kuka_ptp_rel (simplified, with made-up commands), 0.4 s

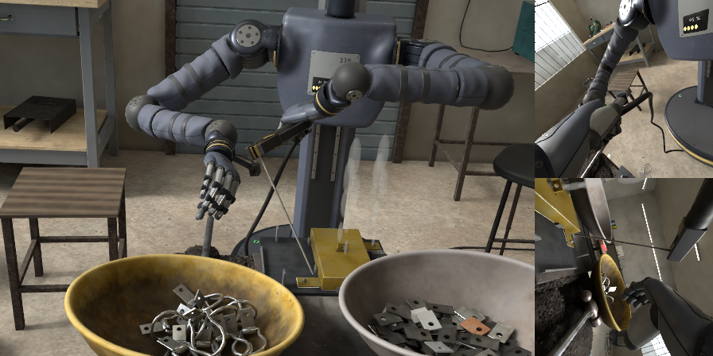R joints 37 50 -52 119 -6 -51 29, 610 -205 725, 72 -27 -64, 65 59 48, 55, tips 15 12 124, 21 82 125, 4 82 125, -12 82 121, -28 85 109. L joints 95 21 -89 91 132 -71 -51, 419 -46 808, -15 -1 -99, 47 88 -8, 0, tips 62 -97 79, 22 -42 61, 5 -44 80, -11 -34 70, -29 -46 76. Torso joints 443. Base. Camera 1660 26 1296, -90 -10 -42, -14 99 6

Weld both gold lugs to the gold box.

L: PTP_REL {A1 -1.14, A2 1.61, A3 -0.28, A4 1.00, A5 -0.72, A6 0.08, A7 -0.98}
